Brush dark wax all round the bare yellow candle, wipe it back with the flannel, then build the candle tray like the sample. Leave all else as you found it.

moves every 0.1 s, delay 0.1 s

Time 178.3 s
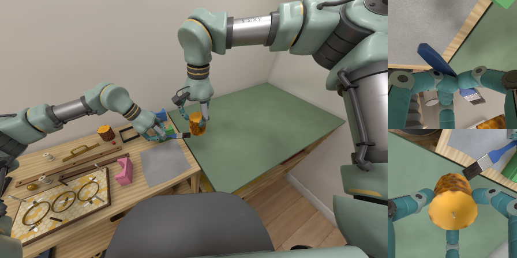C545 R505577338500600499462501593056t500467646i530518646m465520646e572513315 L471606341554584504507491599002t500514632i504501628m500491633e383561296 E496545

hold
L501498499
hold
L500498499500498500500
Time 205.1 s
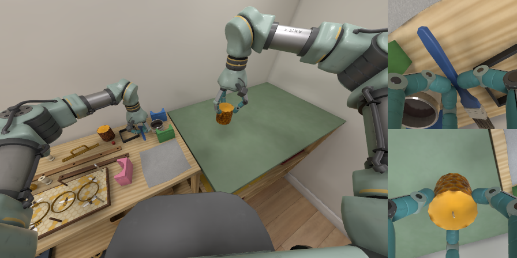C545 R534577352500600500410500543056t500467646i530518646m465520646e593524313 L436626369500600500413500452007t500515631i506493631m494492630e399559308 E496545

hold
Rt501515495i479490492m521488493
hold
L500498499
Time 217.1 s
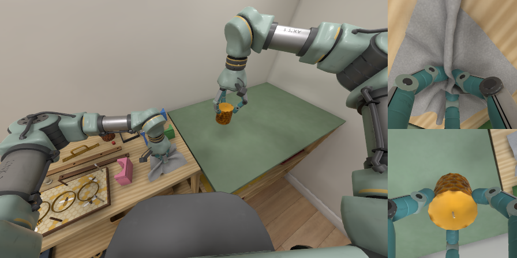C545 R534577352500600500410500544056t500467646i530518646m465520646e592524313 L466635333500600500400500499005t500505647i511493647m488493647e401566309 E496545

Li494504499m506504499
Lt500492496i492505495m508505495
Lt500479489i478513485m522512485
Lt500469479i467519470m533519471
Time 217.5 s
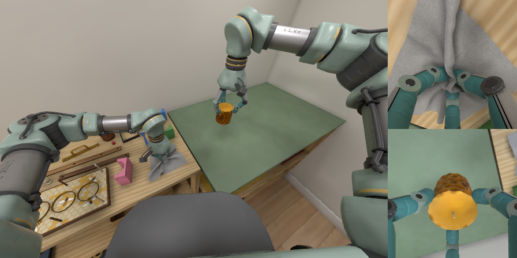C545 R534577352500600500410500544056t500467647i530518646m465520646e592524313 L466635333500600500400500499003t500506647i510494647m490494647e401566309 E496545

Lt500467475i464522464m536522465
hold
Lt500469476i465523465
hold
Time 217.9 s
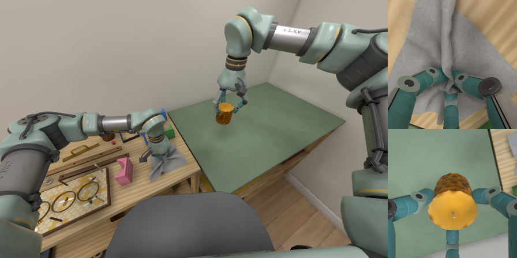C545 R534577352500600500410500544056t500467647i530518646m465520646e592524313 L466635333500600500400500499002t500504647i509493647m491493647e401566309 E496545

hold
hold
hold
hold
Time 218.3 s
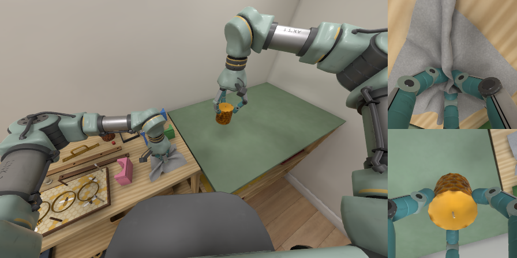C545 R534577352500600500410500544056t500467647i530518646m465520646e592524313 L466635333500600500400500499002t500504647i509493647m491493647e401566309 E496545

hold
hold
hold
hold
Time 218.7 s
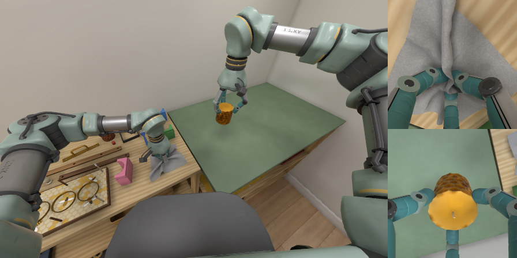C545 R534577352500600500410500544056t500467646i530518646m465520646e592524313 L466635333500600500400500499002t500504647i509493647m491493647e401566309 E496545

R498499498 L500501498
R493500495501498504500 L500493498
R484501490501496510500 L500483498
R471503482501493518500 L500465499
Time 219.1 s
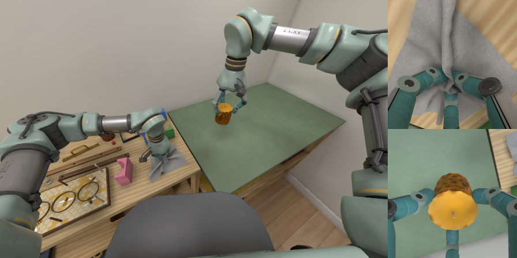C545 R532577352498600500410498543056t500467646i530518646m465520646e592525313 L466635333500600500400500499002t500504647i509493647m491493647e401566309 E496545

R460505475502490526500 L500450499
R453506471503488530500 L500440499
R452506471504489531500 L500435498
R460504476504491526500 L500434498
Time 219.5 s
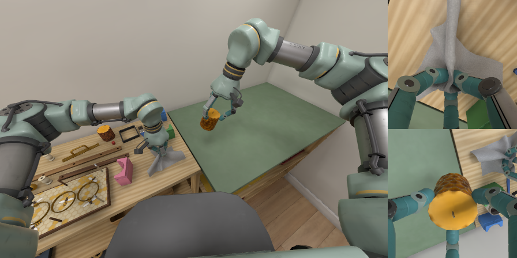C545 R518579344470595501410472532056t500467647i530518646m465520646e597535314 L466619333500600500400500499002t500504647i509493647m491493647e400558309 E496545

R470503482503493520500 L500433498
R482501489502496512500 L500433499
L501432499
L501433499500501500500
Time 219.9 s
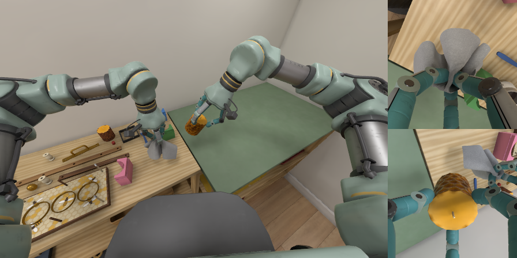C545 R508580339451587501416452525056t500467647i530518646m465520646e601547314 L466597333500600500400500499002t500504647i509493647m491493647e400544308 E496545

L501433499500504498500
R500498498 L503436500500512492500
L506441502501522485500
L508457504504531479500
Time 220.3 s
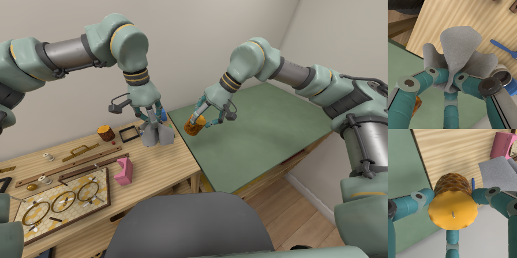C545 R508580339450587501416451524056t500467647i530518646m465520646e601548314 L467576333505600500400505507002t500504647i509493647m491493647e401530306 E496545

L510474505507537475500
L511488506510539473500
L511495506513539472500
L511499506516538472500
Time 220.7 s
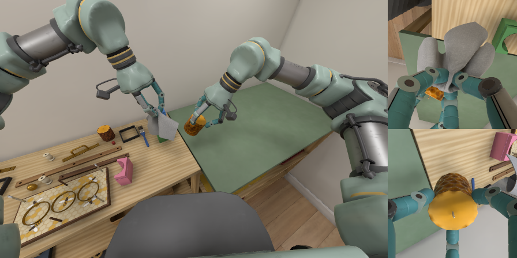C545 R508580339450587501416451524056t500467647i530518646m465520646e601548314 L471567335532595499416529547002t500504647i509493647m492493646e396532303 E496545

L511500506519537472500
L512500506522535472500
L512500506525533472500m534523466
L512501505528531472500
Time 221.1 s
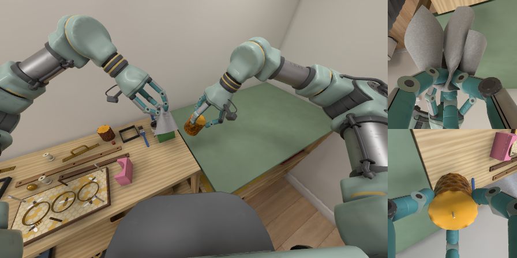C545 R508580339450587501416451524056t500467647i530518646m465520646e601548314 L476567338561580498455536582001t500504647i509492647m492492646e389546301 E496545

L512502505530528472500
L511503505529524474500
L510506505526519477500m533523467
L508511503520513483500
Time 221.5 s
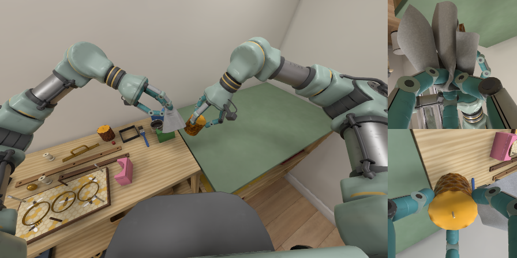C545 R508580339450587501416451524056t500467647i530518646m465520646e601547314 L481567340583555497496511599001t500504647i508492647m493492646e385564298 E496545

L505516501513508489500
L503513500
hold
hold
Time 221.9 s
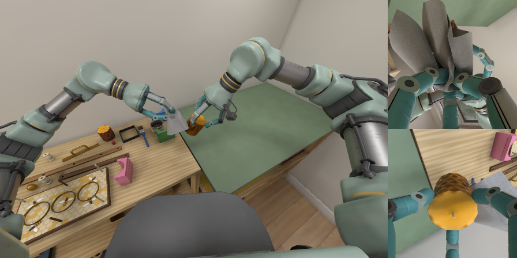C545 R508580339450587501416451524056t500467647i530518646m465520646e601547314 L482571341588547497503500600001t500504647i508492647m493492646e385571296 E496545

L501499498
hold
hold
hold
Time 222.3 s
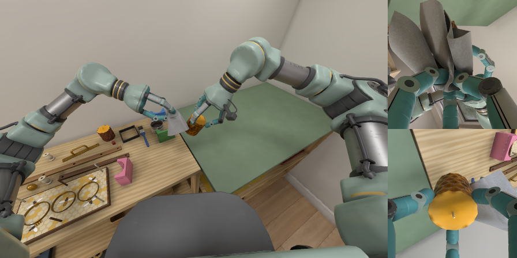C545 R508580339450587501416451524056t500467647i530518646m465520646e601547314 L482572341588547497503500600001t500504647i508492647m493492646e385572296 E496545

hold
hold
R500498499495509500500 L509511499
R500499499491517500500 L518521499
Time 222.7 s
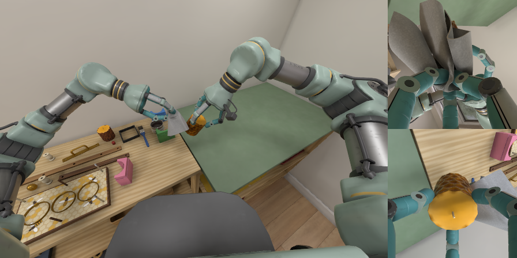C545 R508580339450587501416451525056t500467647i530518646m465520646e601547314 L483572341588547497503500600001t500504647i508492647m493492646e385572296 E496545

R500499499491516501500 L526525498
R501499499495510501500 L526521498
R501498499t501515495i480489493 L523514498
L517509498
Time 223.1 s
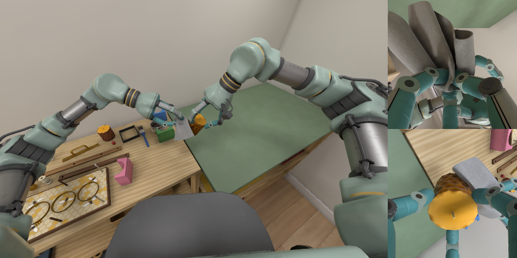C545 R508581339450586502422454542056t500467647i530518646m465520646e601548314 L490579340588547497503501600001t500504647i508492647m493492646e389576298 E496545

R500498498500500500500 L511504498
R500498498501498500500 L506500498
R500498499508486500500 L505492498
R499498499516473500500 L508485498501500500500
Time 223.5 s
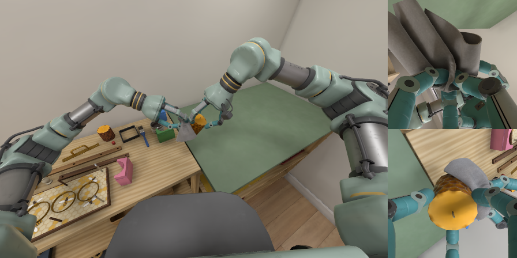C545 R508581339450587502420453538056t500466646i530518646m465520646e601548314 L494581340588547497503500600001t500504647i508492647m493492646e391577300 E496545

R499498499522462500500 L508484498
R500498498525458500500 L505489498
R500498498525456500500 L500499498
R499498498526456499500 L495507497
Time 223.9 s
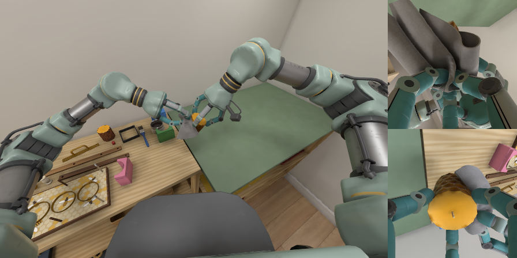C545 R508581339450586502414450495056t500466646i529518646m465520646e601547314 L495577340588547497503500600001t500504647i508492647m493492646e392575301 E496545

R499497499526456499500 L491513497
R499497499526456500500 L490515497
R499497498525456500500t501516494i479489492 L493511497
R500498498525456500500 L496507497
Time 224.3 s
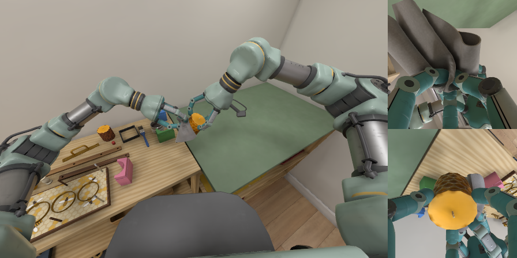C545 R508581339450587502434463435056t500466646i530518646m465520646e601546314 L492582339588547497503500600001t500504647i508492647m493492646e390578298 E496545

R500498499525456500500 L500502497
R500498499526456500500t501516495i480490493
R500498499526456500500 L503498497
R500498498526456500500 L504496497
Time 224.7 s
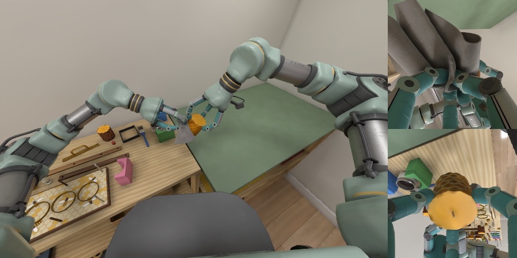C545 R508581339450587502469484406056t500466646i530518647m466520646e601545314 L492583339588547497503500600001t500504647i508492647m493492646e389578298 E496545

R500498498525456500500 L508490497
R500498498525457500500 L511484497
R500498498525457500500t501515495i480491493 L512483497
R500498498525457500500 L510487498
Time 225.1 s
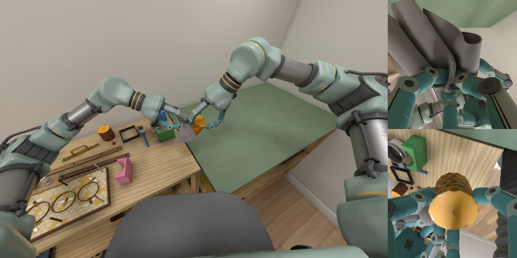C545 R508581339450587502518512402056t500467646i530518647m466521646e602544314 L494579338588547497503500600001t500504647i508492647m493492646e390577299 E496545

R500498498526456500500 L506496498
R500498499526456500500 L501503498
R499498499526456500500 L496512499
R499498499525456500500t501515495i479490493m520487493 L492517499
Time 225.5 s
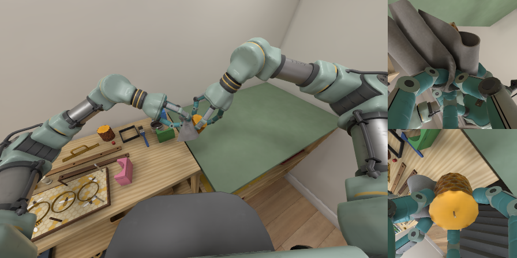C545 R508581339450587502562537431056t500467646i531519647m466522646e602543313 L495578338588547497503500600001t500504647i508492647m493492646e391576300 E496545

R500498498525456499500 L493515499
R500497498525457499500 L496510500
R500497498525457500500t501514495i478489492
R500498499525456500500 L501501500
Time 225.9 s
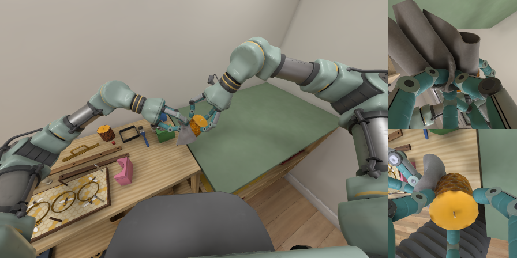C545 R508580339450587502586549488056t500467646i530519647m466521646e602542313 L493583338588547497503500600001t500504647i508492647m493492646e390579298 E496545

R500498499525456500500e499496500 L502500500
R500498499526456500500 L503498500
R500498499526456500500 L506492500
R500498498525456500500 L509486500
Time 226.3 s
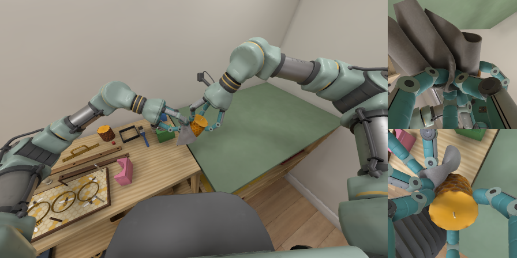C545 R508581339450587502581545538056t500468646i530519646m465521646e602541313 L494584339588547497503500600001t500504647i508492647m493492646e390579298 E496545

R500498498525456500500 L511483501
R500498498525457500500 L510484501
R500499499525457500500 L506490501
R500499499525456500500 L501497500
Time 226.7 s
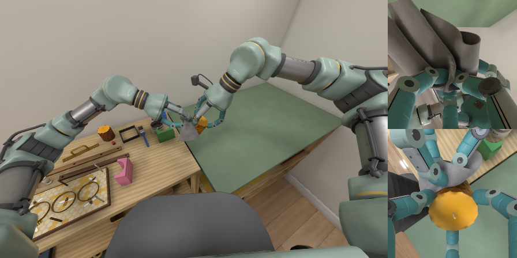C545 R508581339450587502550527582056t500468646i529520646m464521646e602540313 L496579339588547497503500600001t500504647i508492647m493492646e392577301 E496545

R499498499525456500500t501514496i479487492m523488493 L495507500
R499498498525456500500 L491514500
R499498498526457500500 L490514500
R500498498526456500500 L493510500
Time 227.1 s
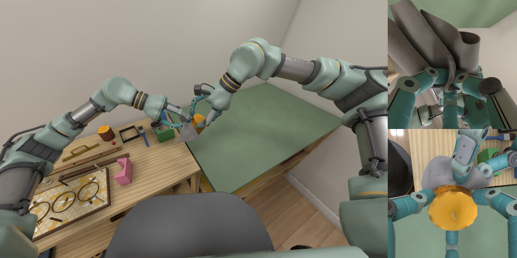C545 R508581339450587501496496600056t500467646i528519647m464520646e602540313 L494582340588547497503500600001t500504647i508492647m493492646e391578300 E496545

R500498499526456499500 L496505500
R501498499524459499500 L498502500
R500498499517470500500
Rt501515495i480487492m524490493
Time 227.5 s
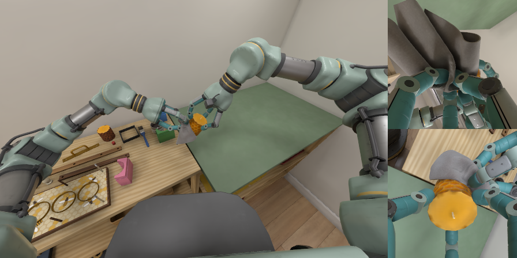C545 R508581339450587502453471583056t500467646i528519647m464520646e602540312 L493584340588547497503500600001t500504647i508492647m493492646e390579299 E496545

hold
hold
R500498498
hold
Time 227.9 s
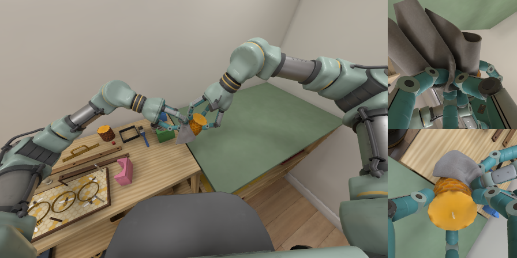C545 R508581339450587501448469580056t500467646i529518647m464520646e602540312 L493584340588547497503500600001t500504647i508492647m493492646e390579299 E496545

hold
L499501498
R500498498499503500500 L498504498
R500498498492514500500
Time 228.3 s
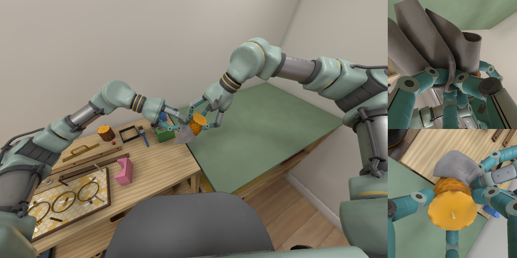C545 R508581339450587501449469580056t500467646i529518647m464520646e602540312 L493584340588547497503500600001t500504647i508492647m493492646e390579299 E496545

R500498498485527501500 L500502498
R500498499479537501500
R500498499476542501500 L502500498
R500498499475543501500e498500501 L502500498
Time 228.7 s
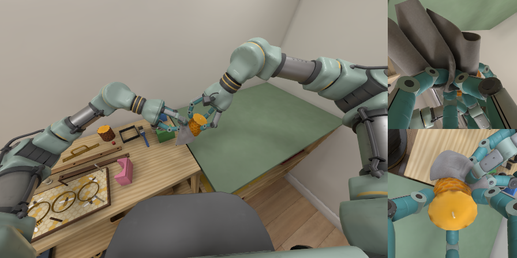C545 R508581339450587502475484596056t500467646i529518647m465520646e602540312 L492585340588547497503500600001t500504647i508492647m493492646e390580298 E496545

R500498499475544501500 L502500497
R500498499475544501500 L502499497
R500498499475544501500 L502499497
R500498499475544501500 L501499497
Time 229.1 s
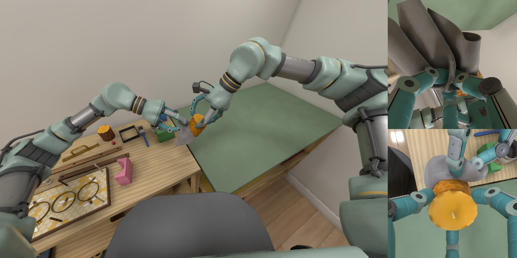C545 R508580339450587502525512596056t500467646i529518647m465521646e602540313 L493585340588547497503500600001t500504647i508492647m493492646e390580298 E496545

R500498499475544501500 L501499497
R500498498475543501500 L501499497
R500498498475543501500 L501498497
R500498498475544501500t501514495i480488492 L500498497
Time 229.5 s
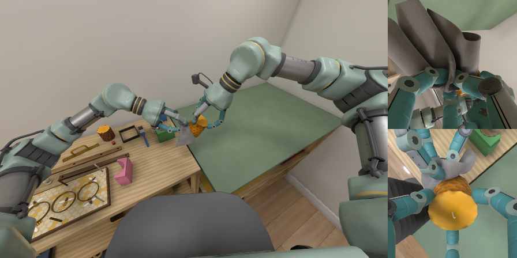C545 R508580339450587502566537565056t500467646i529518647m465521646e602540313 L493585339588547497503500600001t500504647i508492647m493492646e390580298 E496545

R499498499475544501500 L500498497
R499498499475544501500 L500498497
R500498499475544501500 L500498497
R500498499475544501500 L500498497
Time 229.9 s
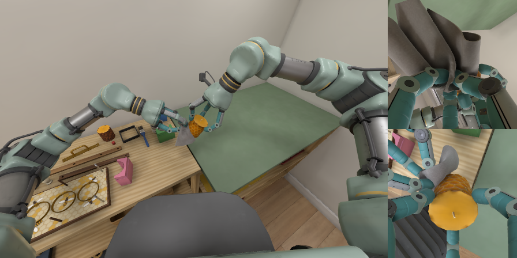C545 R508581339451587502586549513056t500467646i530518647m465521646e602541313 L492585339588547497503500600001t500504647i508492647m493492646e389580298 E496545

R500498499475544502500t501514495i480489492
R500498498475544502500 L500498498
R500498498475544501500 L499498498
R500498498475543501500e499502501
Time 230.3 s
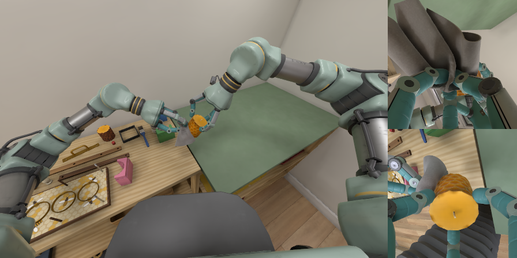C545 R508580339450587502578546456056t500468646i530519647m466522646e602542313 L492585338588547497503500600001t500504647i508492647m493492646e389580297 E496545

R500499499475543501500 L499498499
R500499499475544501500
R500498499475544501500 L499498500
R500498498475544501500
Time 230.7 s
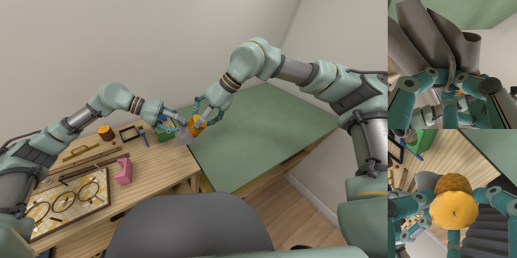C545 R508581339450587502544527414056t500467646i531518647m466522646e602543313 L492584338588547497503500600001t500504647i508492647m493492646e389579297 E496545

R499498498475544501500 L499498500
R499498499475544501500
R500498499475544501500t501514495i478491492m521487492 L500499500
R500498499475543501500 L500499500
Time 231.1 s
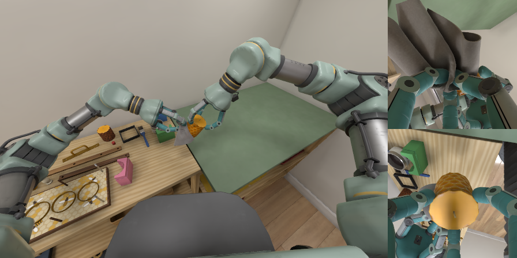C545 R508581339451587502489496401056t500467646i531518647m467522646e601544314 L491584339588547497503500600001t500504647i508492647m493492646e389579297 E496545

R500498498475543502500t501514496e498501501
R500498499475544502500 L501499500
R500498499475544501500 L501499500
R500498498474544501500t501514496i477490492m520487493 L501499500
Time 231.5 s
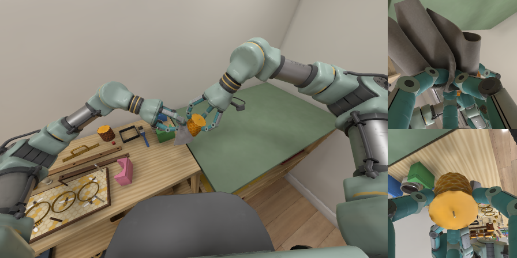C545 R508581339450587502444470423056t500467646i530518646m466521646e601545314 L491584339588547497503500600001t500504647i508492647m493492646e389579297 E496545

R500498498474544501500 L501499500
R500498499475544501500 L501500501
R500498499475543501500t501515495i477490491 L502500501
R500498499475543501500
